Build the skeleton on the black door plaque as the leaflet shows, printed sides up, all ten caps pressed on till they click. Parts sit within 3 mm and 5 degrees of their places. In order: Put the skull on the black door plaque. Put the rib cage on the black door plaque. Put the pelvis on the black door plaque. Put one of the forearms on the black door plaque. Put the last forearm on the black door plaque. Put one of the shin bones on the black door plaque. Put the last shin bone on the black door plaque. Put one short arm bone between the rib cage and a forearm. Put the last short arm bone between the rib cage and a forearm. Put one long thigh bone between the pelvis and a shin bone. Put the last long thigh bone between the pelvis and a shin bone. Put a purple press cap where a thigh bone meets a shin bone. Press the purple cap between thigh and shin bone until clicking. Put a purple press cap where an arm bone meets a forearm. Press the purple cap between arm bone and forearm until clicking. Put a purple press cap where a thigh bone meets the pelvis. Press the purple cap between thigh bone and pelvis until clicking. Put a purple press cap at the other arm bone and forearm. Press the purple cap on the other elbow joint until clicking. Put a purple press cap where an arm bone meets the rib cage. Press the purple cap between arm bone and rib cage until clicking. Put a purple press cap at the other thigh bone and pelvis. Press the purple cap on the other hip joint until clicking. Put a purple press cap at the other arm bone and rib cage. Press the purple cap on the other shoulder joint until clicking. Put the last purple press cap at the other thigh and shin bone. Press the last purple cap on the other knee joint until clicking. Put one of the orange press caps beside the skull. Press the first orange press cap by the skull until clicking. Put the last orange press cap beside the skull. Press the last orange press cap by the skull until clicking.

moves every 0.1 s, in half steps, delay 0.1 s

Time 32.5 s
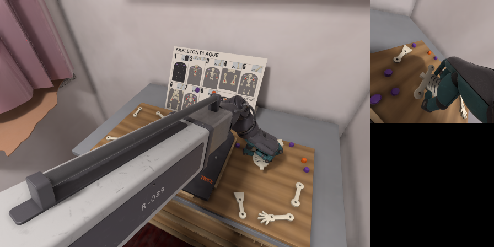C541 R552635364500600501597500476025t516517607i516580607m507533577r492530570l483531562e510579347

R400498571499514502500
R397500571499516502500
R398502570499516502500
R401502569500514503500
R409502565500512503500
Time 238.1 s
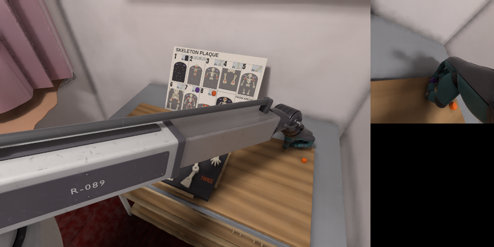C541 R592648384501600501592499539001t518535604i518565604m506536587r491531578l482532571e547592357

R498494499
R500482500m500499497r500499496l501499498
R500470500i500499500m500499498
R494460501t500501500i500499500l501500499
R489454502500498500500r500500498
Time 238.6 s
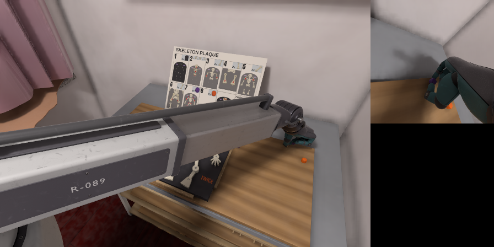C541 R592644384500600500592500539000t518534603i518564604m506535582r492530574l482531567e547589357

R470458508500492500500m500500499
R447470512500488500500
R420480519500482500500
R399488524500476500500
R385494526499474502500i500499500
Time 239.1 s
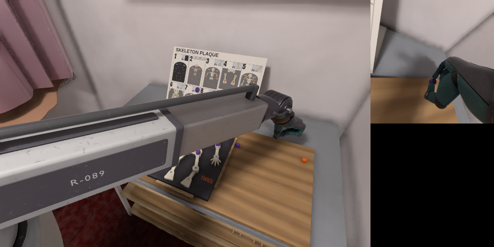C541 R578635387501600500587499548000t518534604i518564605m506535581r492530573l482532566e537581356

R380498527500474503500
R377500527500472503500
R377502527500472503500
R377502527500472503500
R377500527502472501500
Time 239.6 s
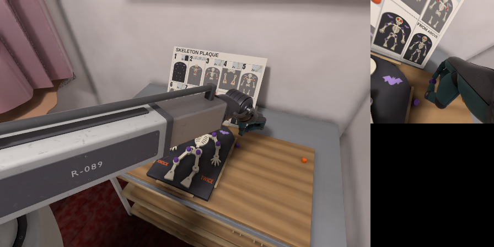C541 R546635394500600500573500568000t518535604i518564605m506535581r492530573l482532566e512579357

R377500527502472501500i500498499
R379500529499472502500
R383502526499472502500
R388502526500474503500
R409506521500480503500t500502500
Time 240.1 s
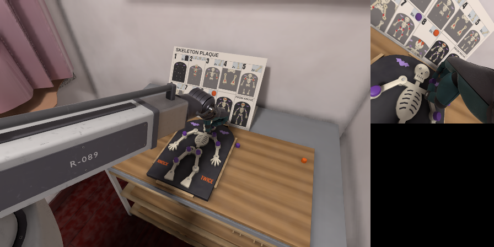C541 R514635401501600500554499584000t518534604i518563605m506535581r492530573l482532566e488578358

R431512517500484503500
R460514511500490503500
R482510504500494503500
R494504501
hold
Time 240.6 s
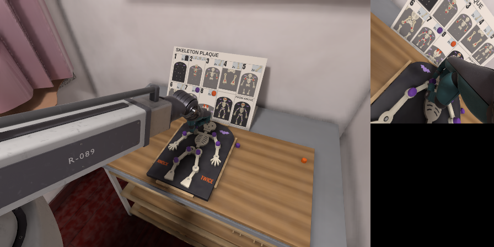C541 R501637404500600500545500589000t517535604i518563605m506535581r492530573l482532566e477580359

hold
hold
hold
hold
R504500501
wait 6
R502504497
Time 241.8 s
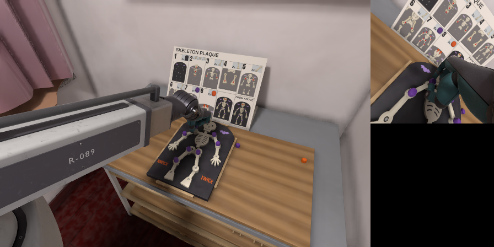C541 R501637404500600500545500589000t517535604i518563605m506535581r492530573l482532566e477580359

R502506497
R502506497
R501504498
R501504498
R502506501
